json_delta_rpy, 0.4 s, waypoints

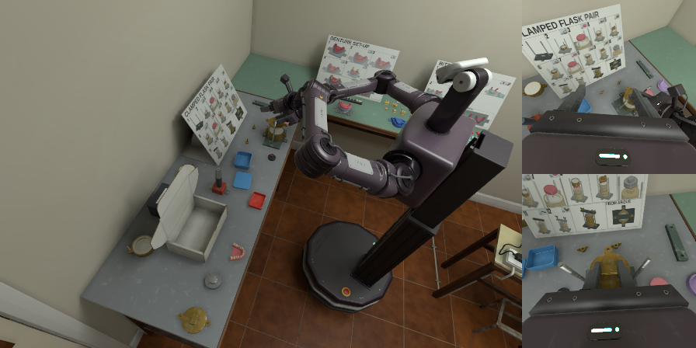R 660 -11 120, 71 28 -65, 37 -93 0, 29. L 615 122 308, 74 -18 -64, -23 -97 1, 86. Base. Camera 100 920 1039, 34 -52 -78, -77 -63 8

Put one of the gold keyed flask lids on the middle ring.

{"right": {"position": {"x": -8.2, "y": 0.0, "z": -25.8}, "rotation": {"roll": -0.1, "pitch": -0.1, "yaw": -0.4}, "grip": 0.00}, "left": {"position": {"x": 0.0, "y": 0.2, "z": -0.1}}, "base": {"forward": -0.1, "left": 0.1, "turn_left": 0.0}}
